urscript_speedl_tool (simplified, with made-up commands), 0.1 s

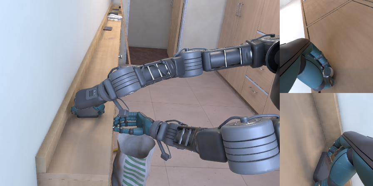R -138 435 808, -10 76 64, -99 0 -15, 44, tips 15 6 124, 15 87 125, 6 44 64, -10 42 57. L -38 502 843, -99 11 -6, 6 1 -100, 13, tips 15 -29 125, 21 -60 126, 4 -54 125, -12 -52 122. Base. Camera 1398, 3 40 92, 100 -9 0

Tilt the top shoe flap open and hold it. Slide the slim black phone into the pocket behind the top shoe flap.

right: speedl(in_tool([0.000, 0.000, 0.000, 0.00, 0.00, 0.00]), a=5)
right: rq_move(178)
right: set_thumb([0.000, -0.024, 0.004])
right: set_index([-0.004, 0.024, 0.004])
right: set_middle([0.000, 0.000, 0.000])
right: set_ring([0.000, 0.011, -0.009])
left: speedl(in_tool([0.000, 0.000, 0.000, 0.00, 0.00, 0.00]), a=5)
left: rq_move(255)
left: set_thumb([0.009, -0.114, -0.040])
left: set_index([-0.005, 0.067, -0.024])
left: set_middle([0.000, 0.014, -0.025])
left: set_ring([0.000, 0.000, 0.000])
set_base([0.000, 0.000, 0.00])
